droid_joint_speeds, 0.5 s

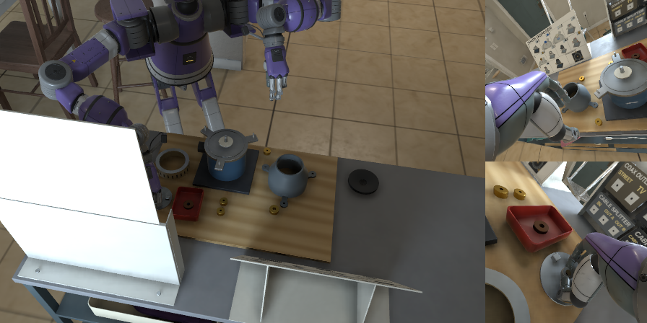R joints 117 64 -114 109 44 -49 72, 536 -279 10, 1 0 -100, 100 -7 0, 7, tips 18 31 106, 18 62 107, 6 44 68, -10 40 60. L joints 129 60 -77 131 77 -86 62, 444 154 255, 1 0 -100, -99 17 -1, 49, tips 15 -15 125, 24 -79 126, 6 -79 125, -10 -40 66. Torso joints 424. Base. Camera 1389 -337 1148, -60 25 -76, 38 93 1

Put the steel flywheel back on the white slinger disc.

[0.16, 0.04, 0.09, 0.13, 0.20, -0.19, -0.12, 1.00, 0.000, 0.000, 0.000, 0.001, -0.002, 0.001, 0.000, 0.000, -0.006, 0.000, 0.003, -0.006, 0.00, 0.00, 0.00, 0.00, 0.00, 0.00, 0.00, 0.48, 0.000, 0.000, 0.000, 0.000, 0.000, 0.000, 0.000, 0.000, 0.000, 0.000, 0.000, 0.000, 0.000, 0.000, 0.000, 0.000]
